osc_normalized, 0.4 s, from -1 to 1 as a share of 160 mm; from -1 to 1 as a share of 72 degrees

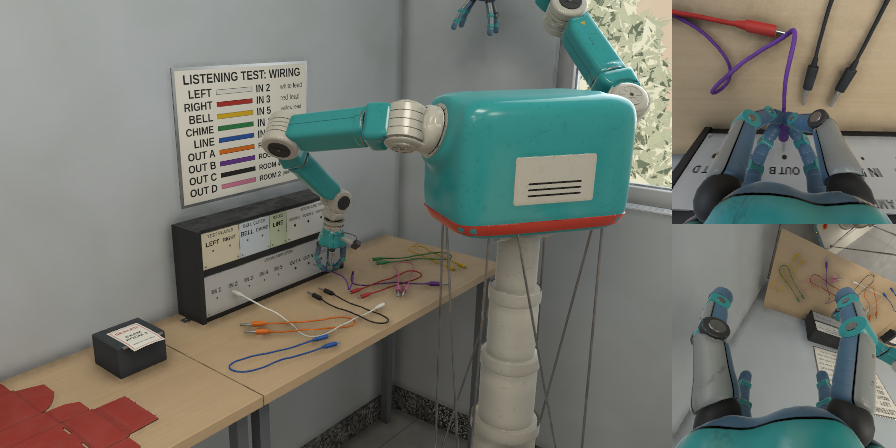R 480 -90 1487, 14 10 -98, -17 98 7, 126, tips 0 -73 123, 72 0 123, 0 72 123, -72 0 123. L 394 372 825, 12 7 -99, -98 17 -11, 7, tips 0 6 120, 8 0 121, 0 -15 123, -14 0 123. Base. Camera -1316 776 1485, 93 -23 -29, -24 -97 -1

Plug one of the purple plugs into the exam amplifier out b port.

[0.000, 0.000, 0.000, 0.000, 0.000, 0.000, -1.00, 0.000, 0.000, 0.000, 0.000, 0.000, 0.000, 0.000, 0.000, 0.000, 0.000, 0.000, 0.000, 0.101, 0.074, 0.020, -0.010, 0.019, -0.006, 1.00, 0.000, 0.000, 0.000, 0.000, 0.000, 0.000, 0.000, 0.000, 0.000, 0.000, 0.000, 0.000, 0.000, 0.000, 0.000]
